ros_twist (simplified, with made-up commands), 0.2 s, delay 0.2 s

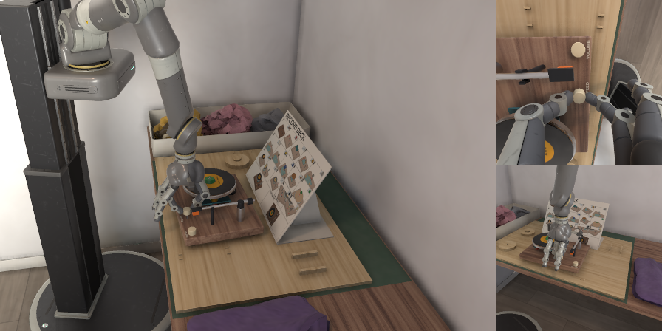R 376 -168 93, -1 1 -100, -96 -28 1, 18, tips 0 -22 175, 30 94 176, 0 19 178, -30 96 176. Base. Camera 602 -1379 959, -3 87 -50, 100 5 3

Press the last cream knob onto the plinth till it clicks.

twist: {linear: {x: 0.002, y: 0.001, z: -0.022}, angular: {x: 0.00, y: 0.00, z: 0.00}}
gripper: {position: 0.003}
thumb: {thumb_x: 0.000, thumb_y: 0.000, thumb_z: 0.000}
index: {index_x: 0.000, index_y: 0.000, index_z: 0.000}
middle: {middle_x: 0.000, middle_y: 0.000, middle_z: 0.000}
ring: {ring_x: 0.000, ring_y: 0.000, ring_z: 0.000}
cmd_vel: {linear: {x: 0.000, y: 0.000}, angular: {z: 0.00}}
